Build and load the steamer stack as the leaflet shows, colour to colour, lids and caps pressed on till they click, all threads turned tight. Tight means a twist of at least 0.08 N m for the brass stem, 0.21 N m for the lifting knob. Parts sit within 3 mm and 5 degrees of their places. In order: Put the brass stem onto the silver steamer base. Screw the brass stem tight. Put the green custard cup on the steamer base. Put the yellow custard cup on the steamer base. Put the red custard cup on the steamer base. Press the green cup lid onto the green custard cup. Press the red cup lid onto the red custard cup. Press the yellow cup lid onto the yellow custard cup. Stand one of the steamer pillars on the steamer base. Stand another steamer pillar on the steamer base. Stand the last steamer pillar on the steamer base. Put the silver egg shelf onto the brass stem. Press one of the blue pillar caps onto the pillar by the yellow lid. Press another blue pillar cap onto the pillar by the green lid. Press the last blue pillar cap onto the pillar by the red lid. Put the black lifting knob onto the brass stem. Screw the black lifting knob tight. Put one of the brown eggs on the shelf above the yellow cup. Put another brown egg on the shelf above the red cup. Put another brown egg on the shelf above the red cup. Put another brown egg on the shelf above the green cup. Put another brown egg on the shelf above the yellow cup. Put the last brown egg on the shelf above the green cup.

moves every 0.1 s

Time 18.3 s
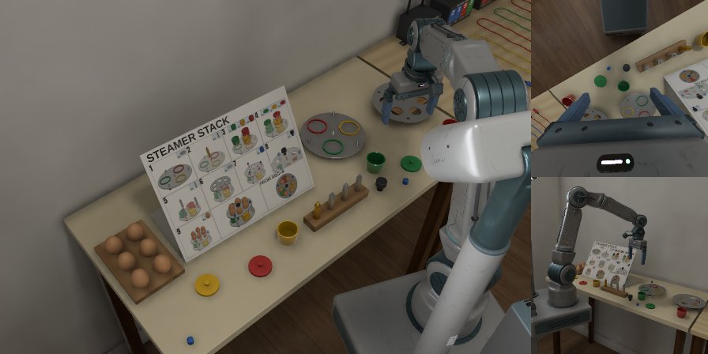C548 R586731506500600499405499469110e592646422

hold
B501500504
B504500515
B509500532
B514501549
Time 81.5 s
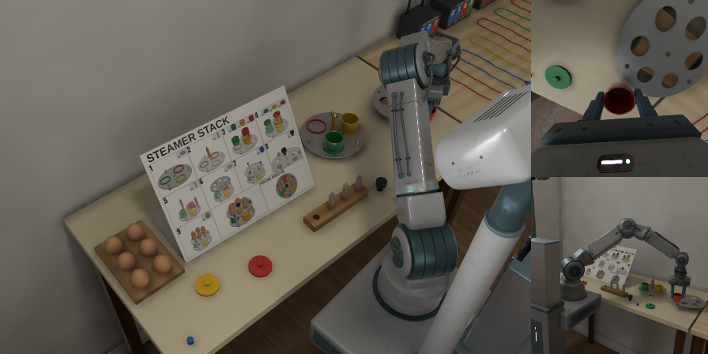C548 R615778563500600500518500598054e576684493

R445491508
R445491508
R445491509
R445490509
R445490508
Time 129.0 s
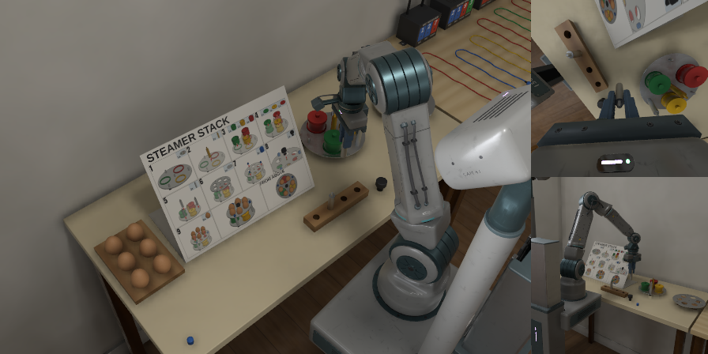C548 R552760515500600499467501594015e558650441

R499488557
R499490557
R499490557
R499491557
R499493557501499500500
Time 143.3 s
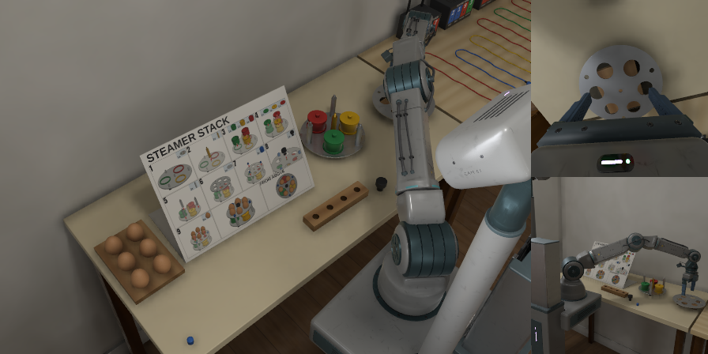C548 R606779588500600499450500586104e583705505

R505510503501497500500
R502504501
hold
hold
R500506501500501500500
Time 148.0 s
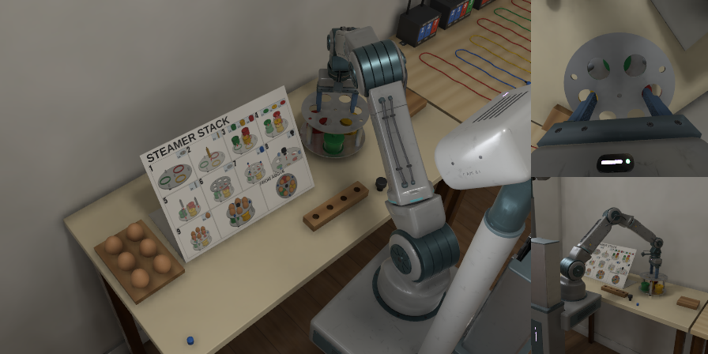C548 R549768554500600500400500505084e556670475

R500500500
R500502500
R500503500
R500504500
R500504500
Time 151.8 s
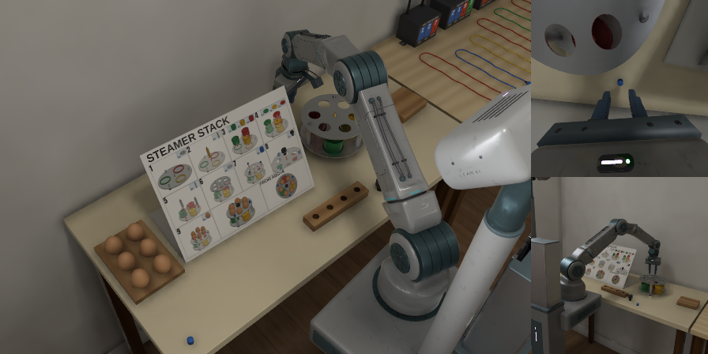C548 R514778567488599508444500417032e551686488

R495528502502482502500
R498520501501488502500
R499509499
hold
hold
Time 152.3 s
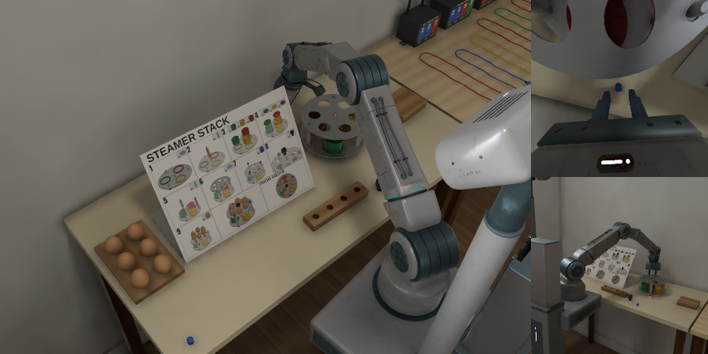C548 R512786568484599506461500408032e553690492

R500500500
hold
R499505502
R498510503
R497514503
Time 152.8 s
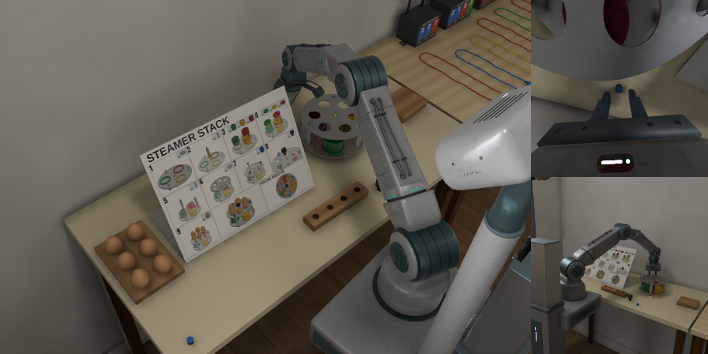C548 R512789569484599506461500408032e553691492

R498514502
R499513500
R500512500
hold
R501503500
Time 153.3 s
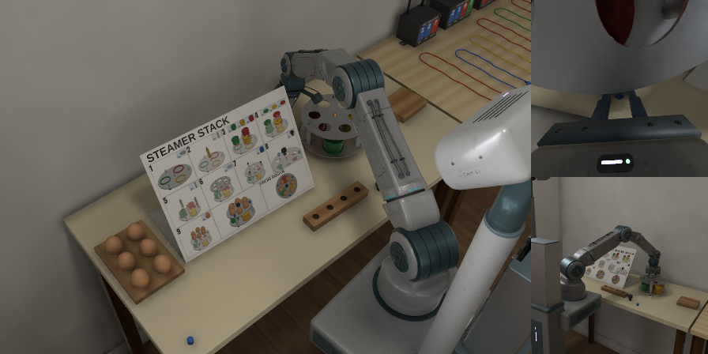C548 R511794569484599506461500408032e552695494

hold
R500500500501500500468
hold
R500500500500500500500
hold
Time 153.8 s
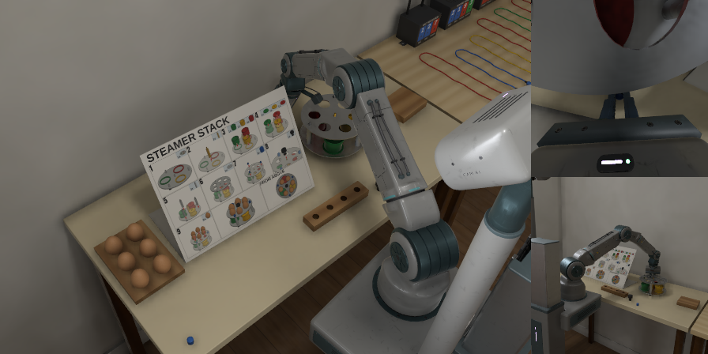C548 R511794569484598507461500408013e552695494

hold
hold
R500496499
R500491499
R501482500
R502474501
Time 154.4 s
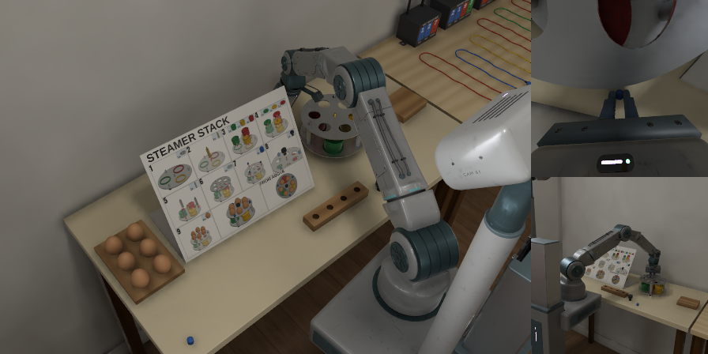C548 R511791569484598507461500408013e552693493

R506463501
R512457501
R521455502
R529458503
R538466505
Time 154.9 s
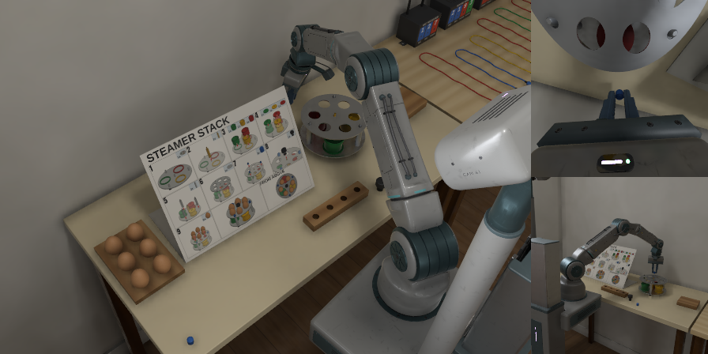C548 R519771570484598507461500408014e558683489

R544473505
R549483506
R551489506
R548497506
R541503505
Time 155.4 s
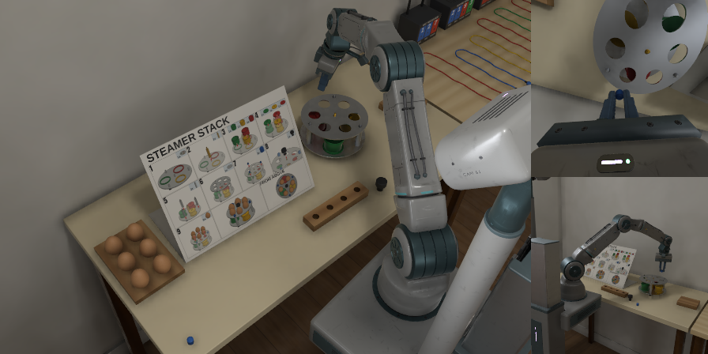C548 R543763573484598507461500408013e570677487

R527510503
R514513502500500499500
R505509501
hold
hold
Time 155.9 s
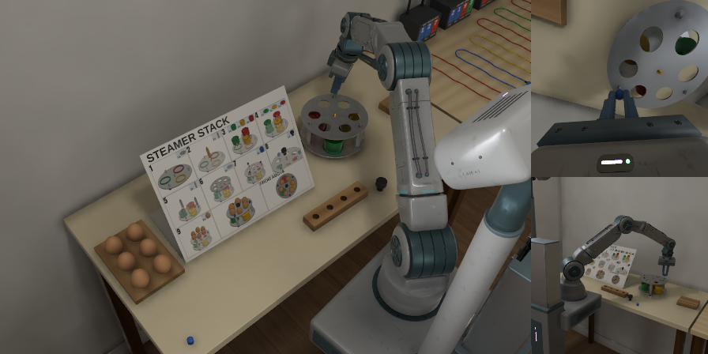C548 R550767574484599507461500408013e574678489

R500500500
hold
R499503500
R498508501
R498511501
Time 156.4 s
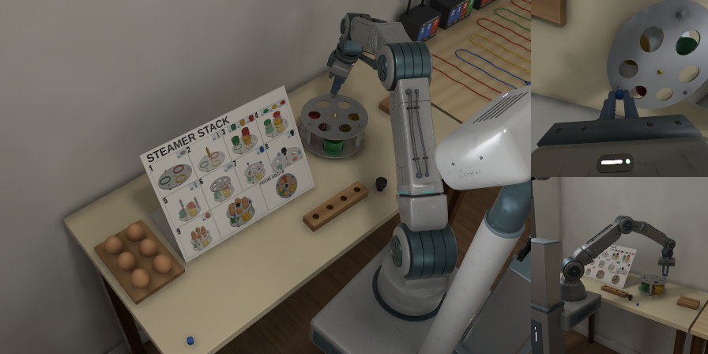C548 R550768574485599507461500408013e573679489

R499511501
R500508500
R500507499
R500507500
R500508500
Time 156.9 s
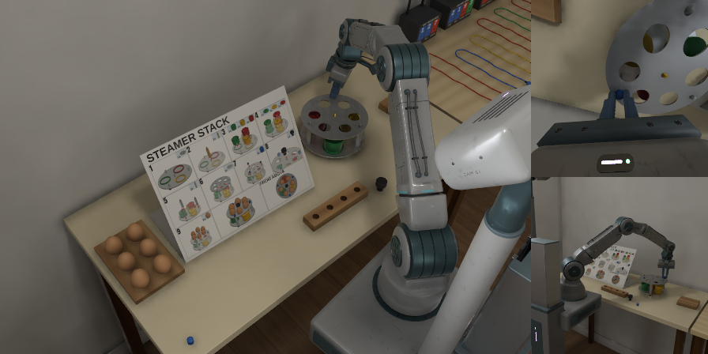C548 R550772575484599507461501408013e573680490

R500511500
R500513500499500500500
R500514500
hold
hold
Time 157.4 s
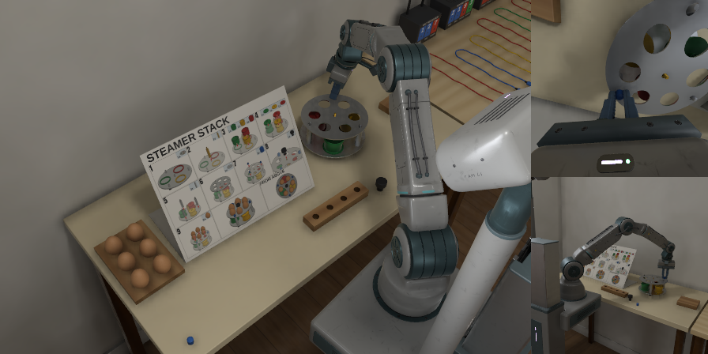C548 R550772575484598508461501408014e574681491

R500507500499500500500
R500501500500500500500
R500499500
R500499500500500500516
hold
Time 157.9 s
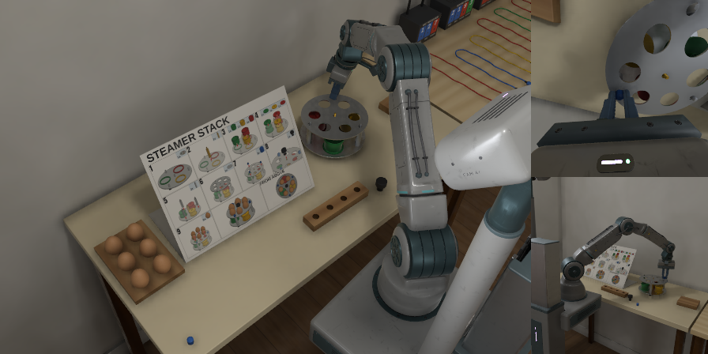C548 R550772575484598508461501408015e574680490

hold
hold
hold
R500495500
R500489499
R504481494500500499500
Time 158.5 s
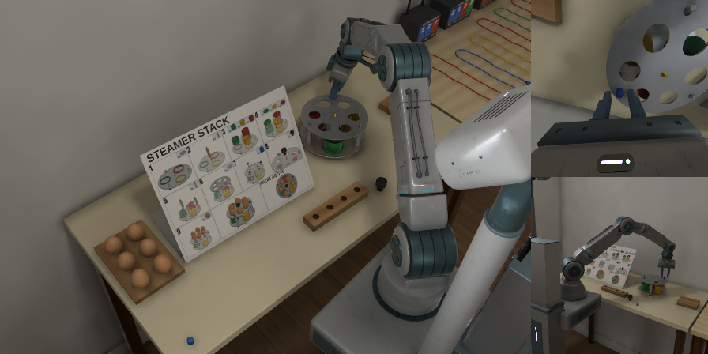C548 R550770575483598508461500408029e574680490

R510478486500500498500
R520481473499500497500
R528488461498500497503
R533497454498500497500
R535504452498500497500
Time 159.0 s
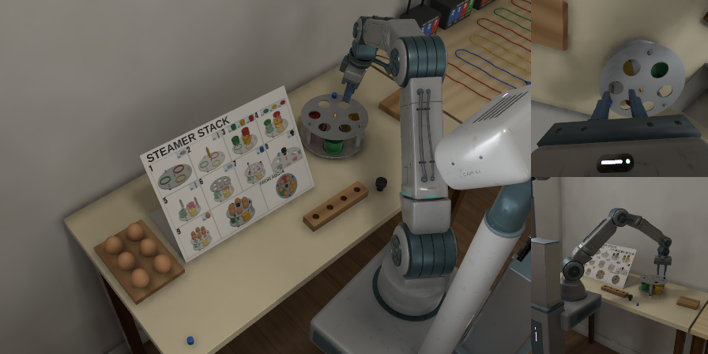C548 R560763560488599506461501408032e578667478

R535509452498500497500
R534511453498500497500
R534511453498500497500
R534512453498500497500
R534513454498500497500
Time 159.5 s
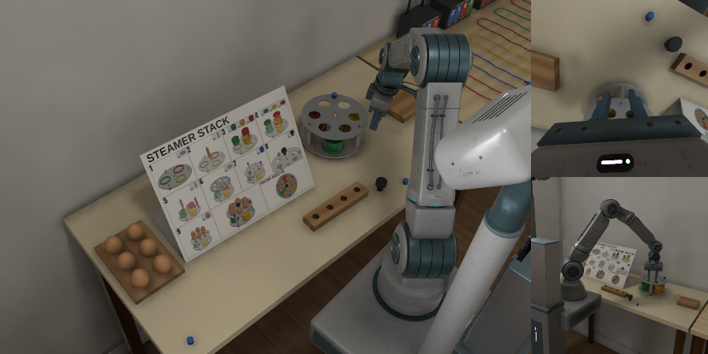C548 R578768537493600504461501408032e583657464

R533515454498500497500
R533518454498500497500
R532521456498500497500
R528525461498500497500
R523528469498500497500
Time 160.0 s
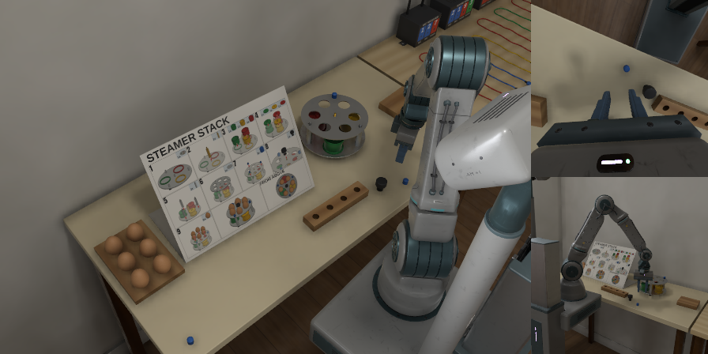C548 R594778515498600501461500408032e588653457

R515526480
R508521490
R502512496500500499500
R500505499
hold
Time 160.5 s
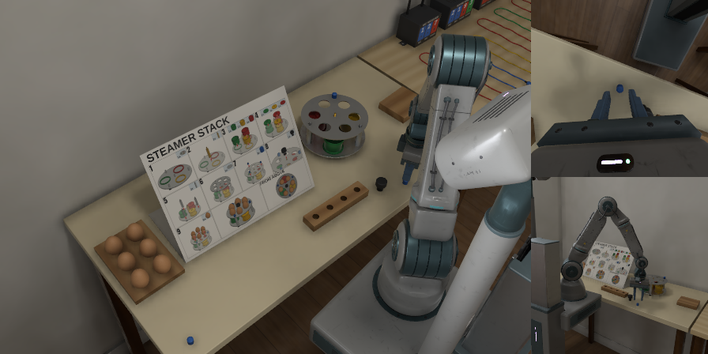C548 R598786509500600500461500408032e589655460

hold
hold
R499506500
R498511500
R499515500
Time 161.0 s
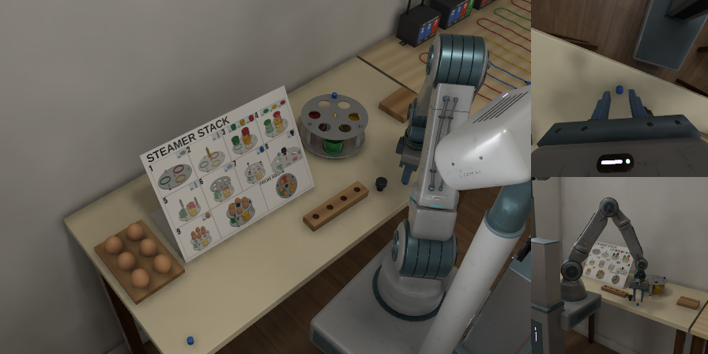C548 R598789509500600500461500408032e589656462

R499515500
R500514500
R500510500
R500506500
hold
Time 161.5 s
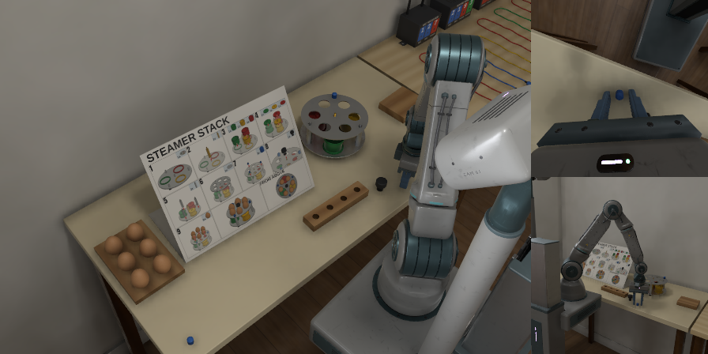C548 R598795509500600500461500408032e590659467

R500500500
R500499500500500500467
hold
R500500500
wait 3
R500496500
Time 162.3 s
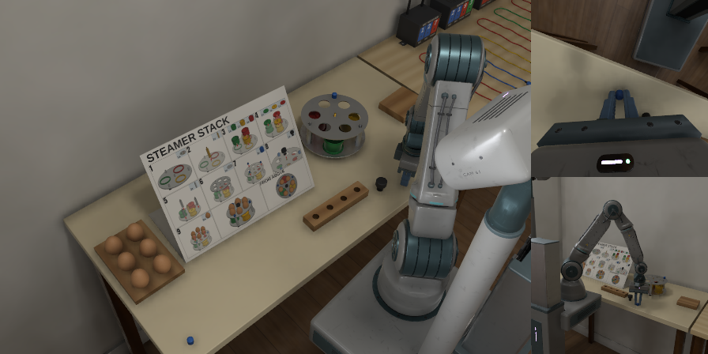C548 R598794509500600500461500408013e590659467

R500491501
R495483505
R489477511
R480471522
R473469530
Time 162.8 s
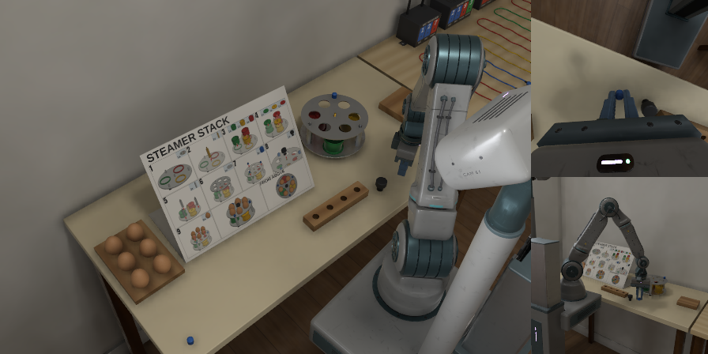C548 R594786513500600500461500408013e587656462

R467468536
R465469537
R465469538
R466471538e483505508
R467475536
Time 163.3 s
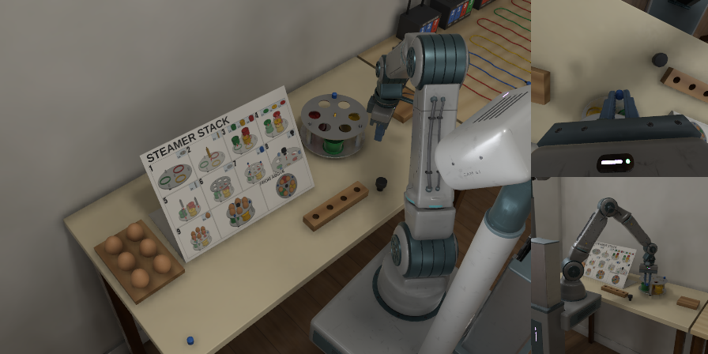C548 R577770532500600500461500408013e579656463

R469481533
R477493525
R486503516
R493506507
hold
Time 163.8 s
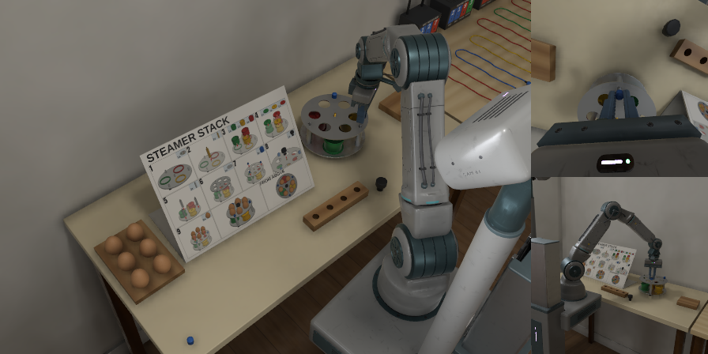C548 R566767543500600500461500408013e574660469

hold
hold
hold
R501503500
R501506500
